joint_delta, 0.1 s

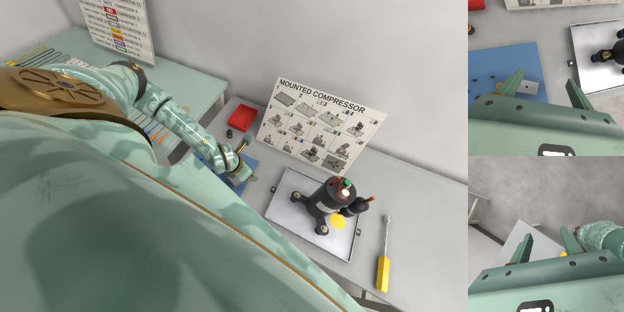R joints 42 80 -51 107 111 -125 8, 327 -515 320, -19 -31 -93, -87 50 1, 55. L joints 47 57 -103 120 25 -66 -75, 329 228 135, 47 -9 -88, -14 -99 3, 84. Torso joints 487. Base. Head 44 59. Camera 75 47 748, 37 36 -86, 69 -72 0

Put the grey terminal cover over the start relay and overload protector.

R500500500500500499500500 L433524493452353562546500 B500500500 E499500
